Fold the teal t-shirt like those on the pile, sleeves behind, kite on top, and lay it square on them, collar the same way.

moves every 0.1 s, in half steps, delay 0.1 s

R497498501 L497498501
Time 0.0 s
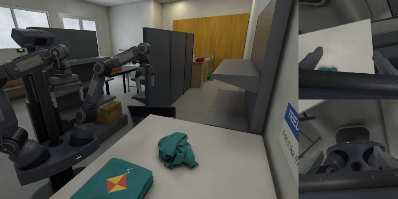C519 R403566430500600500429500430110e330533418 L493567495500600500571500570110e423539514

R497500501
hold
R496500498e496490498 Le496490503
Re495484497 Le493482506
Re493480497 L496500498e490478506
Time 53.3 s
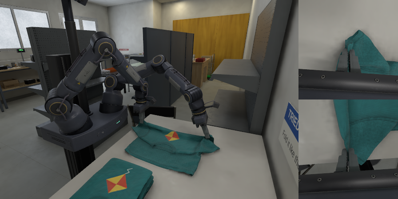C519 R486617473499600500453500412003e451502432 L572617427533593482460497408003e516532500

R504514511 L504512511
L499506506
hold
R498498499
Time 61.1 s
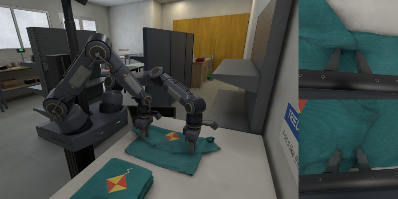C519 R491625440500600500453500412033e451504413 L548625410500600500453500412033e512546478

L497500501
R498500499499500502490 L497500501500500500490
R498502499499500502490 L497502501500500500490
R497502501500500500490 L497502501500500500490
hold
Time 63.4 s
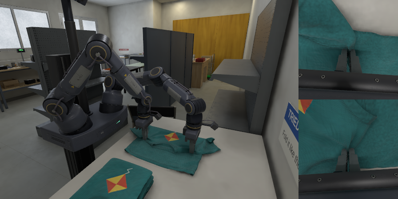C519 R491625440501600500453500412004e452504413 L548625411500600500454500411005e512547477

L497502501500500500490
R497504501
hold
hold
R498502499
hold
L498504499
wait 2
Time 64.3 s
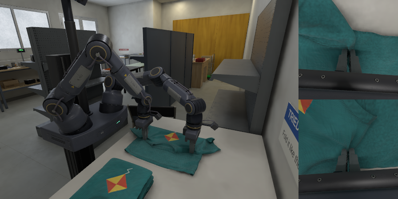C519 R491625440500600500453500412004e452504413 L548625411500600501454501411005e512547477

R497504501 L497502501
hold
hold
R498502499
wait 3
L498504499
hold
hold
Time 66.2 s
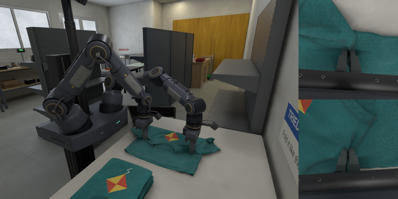C519 R491625440500600500453500412004e452504413 L548625411500600501454501411005e512547477

hold
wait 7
L498504499
hold
hold
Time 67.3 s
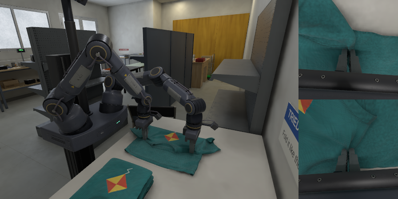C519 R491625440500600500453500412004e452504413 L548625411500600501454500411005e512547477

L497502501
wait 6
R497494501 L497496501
R498486504 L499488502498500499500
R499478506 L500478504
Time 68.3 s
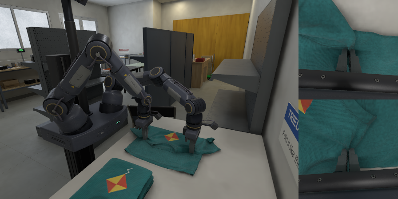C519 R491625440500600500453500412004e451504413 L548625411500600501454500411005e512546477

R501472507 L502470505497498496500
R502468510499500502500 L503464508497498496500
R503464512 L504464511497498496500
R504464515 L507462514497498496500
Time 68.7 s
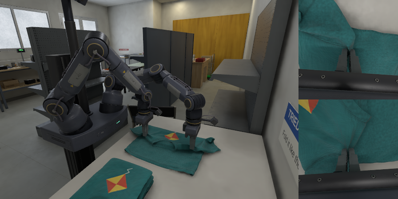C519 R492619442500600500453500412004e449502413 L548619412502600499454500411004e512542480

R506462516 L508462517498498495500
R507464519 L507464519498498495500
R508466520 L508464520497498496500
R509468522502500501500 L510466520497498496500
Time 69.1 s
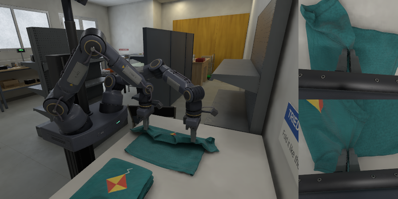C519 R493611445500600499453499412004e446499414 L550612415505600497455500411004e512535485

R510468525 L511468523497496496500
R512470526 L512470526498496495500
R511472527 L511472527498498495500
R511474527 L511472527498498495500
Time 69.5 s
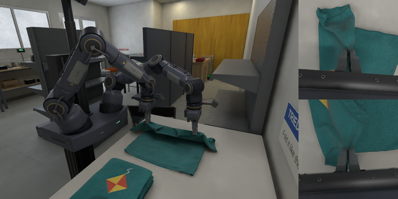C519 R496605450499600500453500412004e445498415 L553605420508600495457499410004e512530491

R513474528 L512474530497498496500
R513478528 L512476530497498496500
R513480528 L513480528497498496500
R511484527 L512484526497498496500
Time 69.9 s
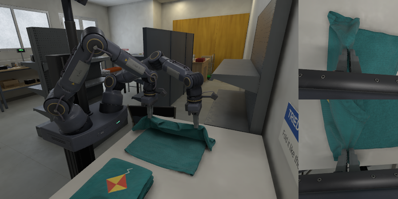C519 R499600456499600500453500412004e446498419 L556600426511599494458499409004e512525497

R509488522 L509488522499498497500
R507492519 L507490519499498497500
R505492513 L505492513
hold
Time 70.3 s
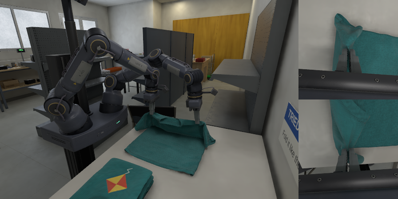C519 R502597461499600500453500412004e447498422 L559597431513599492459498409004e512523502

R499498502 L499496502
hold
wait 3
R496498498
hold
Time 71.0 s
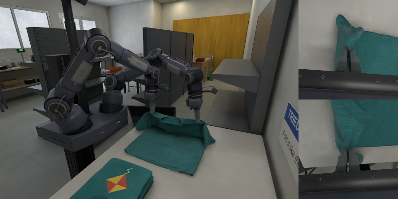C519 R502597462499600500453500412004e447499422 L559597432513599492460498409004e512522503

hold
hold
R501498507 L501498507499500497500
R506496516 L506496516499498497500
R510496525499500497500 L510494525499498497500
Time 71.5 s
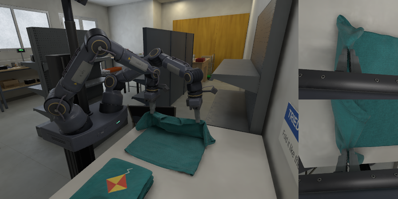C519 R503596463499600500453500412004e448499423 L560597433515599492459499409004e512522503

R513496528 L513494528497498496500
R515496534 L515496534498498495500e503498530
R518498537 L518498537498496495500
R519502540 L519502540496496494500
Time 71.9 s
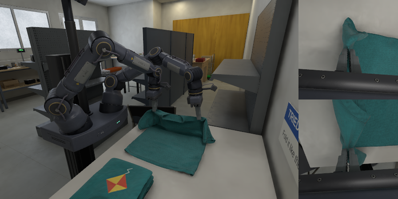C519 R506596469500600500453500412004e450501427 L563596439517598491461498408004e512521509

R519508540 L519504540496498494500
R518512542 L519510540498498495500
R517514539e525530523 L517514539498496495500
R516518536e525532523 L518518537496496494500
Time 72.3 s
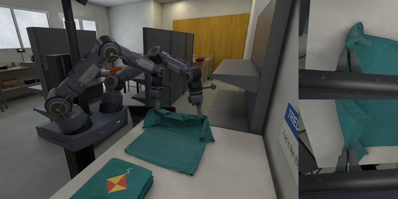C519 R511598478500600500453500412004e454505434 L568598448521597489463498407004e512519516

R517522535 L518522537
R515526534 L515526534497498496500
R514528531 L514528531496498494500
R513532528501500498500 L513532528496496494500
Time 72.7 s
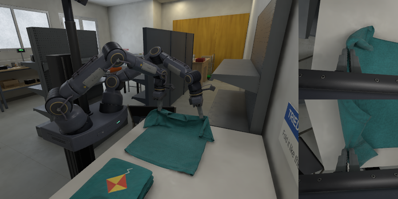C519 R515603486500600500453500412004e459512440 L572603456525596487465497407004e512520521

R510534525 L510534525495496496500
R510538520 L509536522496498494500
R508540520 L508538521496498494500
R507538519 L508538517498498495500
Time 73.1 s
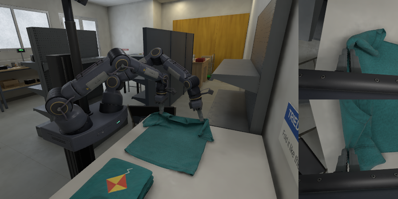C519 R518611491500600500453500412004e463519445 L575611462529595485466495406004e513522525

R508536517 L508538517497496496500
R507532514 L505532513495496496500
R503528512 L504526511496498494500
R502520510 L503520508
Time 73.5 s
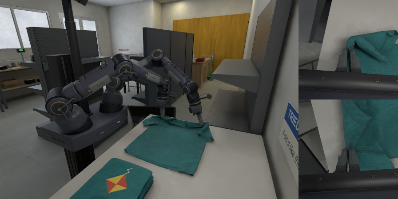C519 R520619495500600500453500412004e465525449 L577619465532593483468494405004e514525527

R501514507 L501514507499498497500
R500508504 L500508504
L499500502
hold
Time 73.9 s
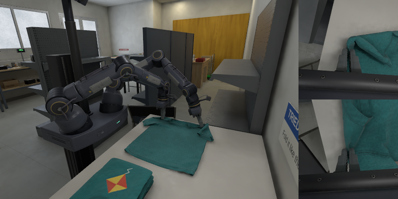C519 R521622496501600500453500412004e466528451 L577622466534593483468494405004e515526527

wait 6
R496498498500500500529 L498498499500500500528
hold
hold
R498500499
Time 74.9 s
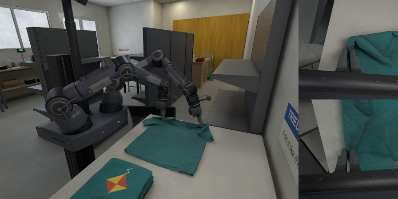C519 R520622496501600500453500412012e466528451 L577622466534593483468494405011e515526527

hold
R498498499
Le504512511
Le508524521
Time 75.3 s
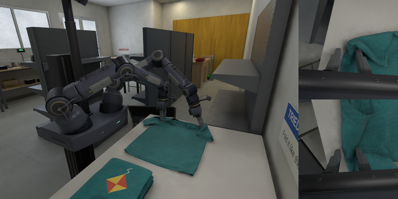C519 R521622496500600500453500412033e466528451 L577622466534593483469494405032e515527528

Le510532527
Le510534527
Le508534526
R499494502 L500494504
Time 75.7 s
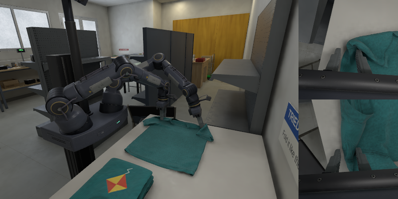C519 R521622496500600500453500412033e466528451 L577622466534593483469494405032e516532533

R503488508 L503488508
R504480511 L505478509
R502476510 L504474511
R502468505 L501468507
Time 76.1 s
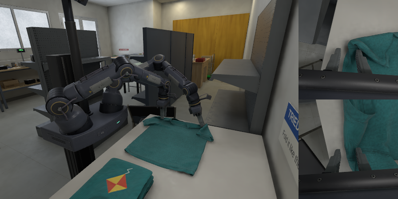C519 R522620498500600500453500412033e466528452 L578619468534593483469494405032e516532536

R500462500 L499464502e496494509
R499460493 L498460499e495492506
R498460490 L496460498
R498464490 L496462494
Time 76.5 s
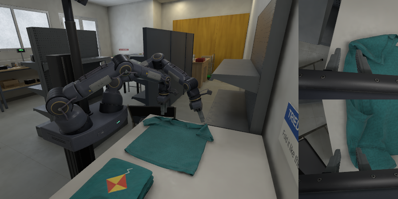C519 R522613498501600500453500412033e465526452 L579613469534593483469494405032e515530537

R497468492 L496466494
R496474494 L495472496
R498480495 L495480497
R497488496 L496488498
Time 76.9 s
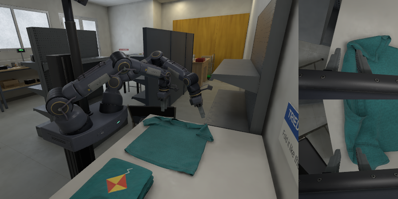C519 R522606496501600500453500412033e463522450 L578606468534593483469494405032e513527537

hold
L498496499
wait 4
L496498498
hold
hold
hold
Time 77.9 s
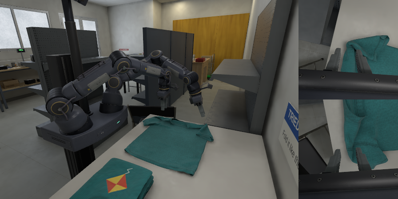C519 R522605496500600500453500412033e463522450 L578605468534593483469494405032e513526537

R492496485500498500506 L496498498500500500497
R488492470500494500500 L492498498
R483490457500490500500 L490498498501502503500
R477490449502486501500 L490498498
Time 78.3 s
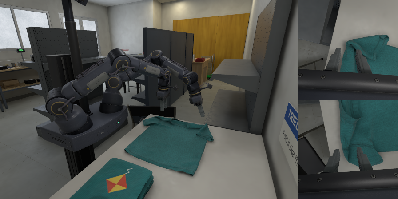C519 R521604492500600500456500410039e462519447 L577605468533593483468494405032e513526537

R475490440501484503500 L488498497503502504500
R473488432499482502500 L486498498503502504500
R470486428500480500500e483468437 L485498499503502504500
R471484426500480500500e483470434 L485498499503502504500
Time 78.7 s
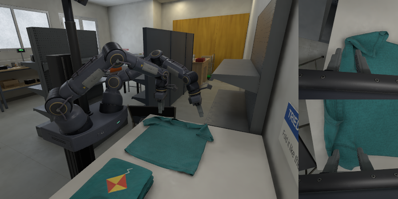C519 R515602477500600500470500405039e458510433 L575605467530594484467494406029e513526537

R472486425500480500500 L484498497
R473488425500480500500 L481498498503502504500
R477488427500478500500 L479500501503504504500
R481488427499476502500 L478500500504504506500
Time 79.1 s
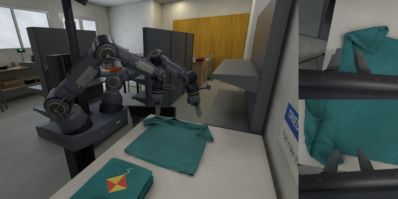C519 R510599461500600500485500401039e453504420 L572605467527595485465495406029e512525537

R489492426499474502500 L474500503506504507500
R495494427500472500500 L471500504506504507500
R498494426498470499500 L467502504505504509500
R499492427498468499500 L466504506506506510500
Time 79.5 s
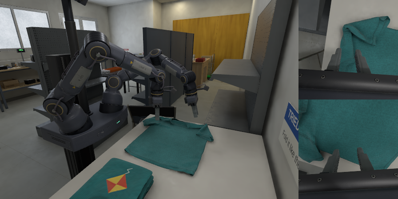C519 R508598447500600500503500400039e450503412 L567606468522597488463497407029e512524537

R501494428500468500500 L466504506506506510500
R500494425500468500500 L466502506506506510500
R499494427500468500500 L466502506506506510500e501504503
R500494429500468500500 L466502506507504508500e501504503
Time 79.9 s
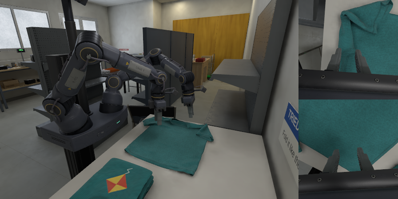C519 R509597431499600500527500404039e446503402 L560606469515599491459498409029e511523537

R506496432500470500500 L468506507506504507500
R508498435500470500500 L471506506505504509500
R511500439500468500500 L473508505505504509500
R516502443498468499500 L476508504
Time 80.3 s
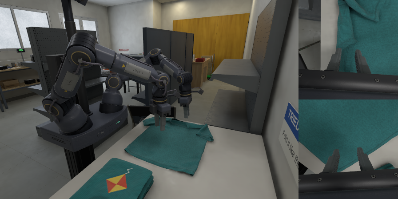C519 R510596417499600500548500412039e443505393 L554608471509600495456499410029e511524538

R518502442498468499500 L478510505503502504500
R520502448500470500500 L481510507502502505500
R520504448500470500500 L481512507502502505500
R520504448500468500500 L481512507503502504500
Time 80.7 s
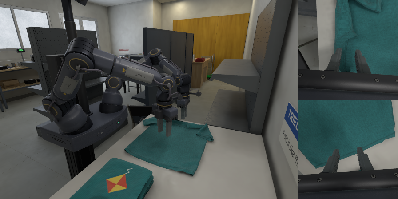C519 R515597405499600500567500426039e444509388 L550611472505600497455499411029e511524538

R520502449501468498500e508528475 L481512507505502504500
R520502454500470500500e508530477 L484510506504502506500
R518502458498474499500 L485510504
R514502465498478499500 L487508505501500503500
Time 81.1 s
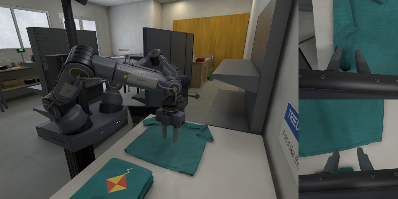C519 R520598393499600500584500445039e446516382 L546614473501600499454500411029e512525538

R509500471500484500500 L488506506
R506502478500488500500 L491504505501500503500
R503502488 L495500502
hold
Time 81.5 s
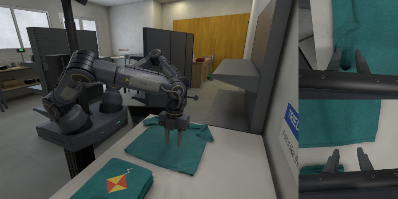C519 R522599389499600499588500453039e447518381 L545615474500600500453499411029e512525539

hold
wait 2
L497504501
L497508501
L496514503
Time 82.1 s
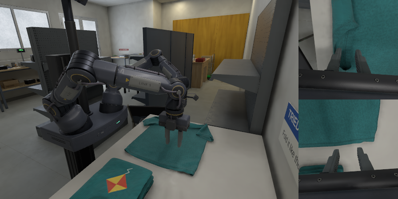C519 R522599388500600499588500453039e447518381 L545615474499600500453499411029e512525539

L496518503501500498500
L498524504
L496526503
L496522505
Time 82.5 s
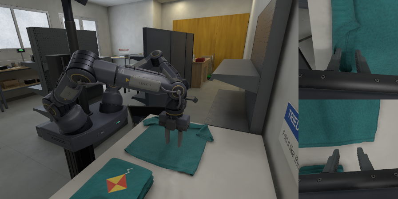C519 R522599389500600499588500453039e447518381 L544619475500600500454500411029e513527538

L496518503
L496512503
L496508503
L499504502
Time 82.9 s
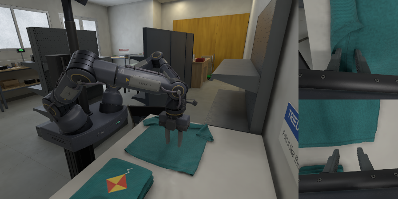C519 R522599389500600499588500453039e447518381 L544624475500600500453500411029e514529538

hold
hold
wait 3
L498500499
hold
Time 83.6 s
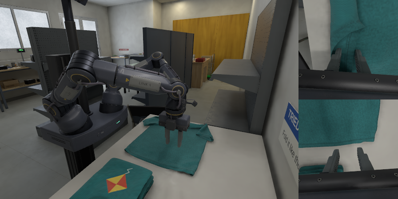C519 R522599389500600499588500453039e447518381 L544625476500600500454500411029e514529538

L497502501
hold
hold
L498500499
L498502499
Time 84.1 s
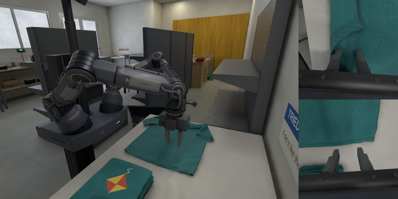C519 R522599389500600499588500453039e447518381 L544625476500600500453500411029e514529538

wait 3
L497500501500502500490
L497500501500502500490
L498500499500500500490
hold
